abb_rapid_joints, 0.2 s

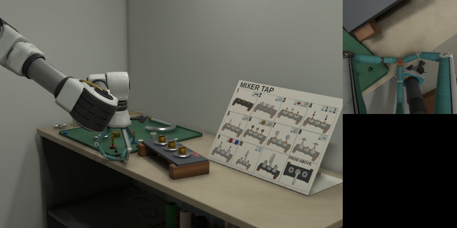R joints -27 62 12 132 59 -93 -140, 327 -446 -21, 0 0 -100, -99 16 0, 15, tips 0 -13 167, 12 7 167, -12 7 168. Torso joints 369. Base. Camera -1182 -1190 571, 91 34 -24, 35 -94 1
MoveAbsJ [-27.1,62.0,12.5,132.3,59.0,-93.0,-139.5], vmax, fine, tool0;
g_MoveTo 14.9;
Set_thumb [0.0,-13.2,166.8];
Set_index [12.2,7.0,167.4];
Set_middle [-12.3,7.1,167.5];
Set_torso [368.8];
Set_base [0.0,0.0,0.0];

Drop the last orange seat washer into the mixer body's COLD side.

MoveAbsJ [-27.1,62.0,12.3,132.1,59.1,-93.0,-139.5], vmax, fine, tool0;
g_MoveTo 0.0;
Set_thumb [0.0,-9.1,165.1];
Set_index [6.8,3.6,164.7];
Set_middle [-7.0,3.8,164.8];
Set_base [0.1,-0.1,0.0];
